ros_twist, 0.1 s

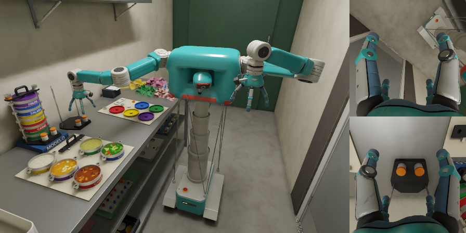R 352 -701 134, -1 -5 -100, 70 -72 3, 126, tips 0 -73 123, 73 0 123, 0 73 123, -73 0 123. L 408 278 341, 0 0 -100, 0 -100 0, 126, tips 0 73 123, 73 0 123, 0 -73 123, -73 0 123. Base. Camera 1259 234 696, -83 -29 -47, -32 95 0

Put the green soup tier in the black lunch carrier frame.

right_twist: {linear: {x: 0.158, y: 0.165, z: -0.002}, angular: {x: 0.04, y: 0.00, z: 0.00}}
right_gripper: {position: 0.126}
right_thumb: {thumb_x: 0.000, thumb_y: 0.000, thumb_z: 0.000}
right_index: {index_x: 0.000, index_y: 0.000, index_z: 0.000}
right_middle: {middle_x: 0.000, middle_y: 0.000, middle_z: 0.000}
right_ring: {ring_x: 0.000, ring_y: 0.000, ring_z: 0.000}
left_twist: {linear: {x: 0.000, y: 0.000, z: 0.000}, angular: {x: 0.00, y: 0.00, z: 0.00}}
left_gripper: {position: 0.126}
left_thumb: {thumb_x: 0.000, thumb_y: 0.000, thumb_z: 0.000}
left_index: {index_x: 0.000, index_y: 0.000, index_z: 0.000}
left_middle: {middle_x: 0.000, middle_y: 0.000, middle_z: 0.000}
left_ring: {ring_x: 0.000, ring_y: 0.000, ring_z: 0.000}
cmd_vel: {linear: {x: 0.000, y: 0.000}, angular: {z: 0.00}}
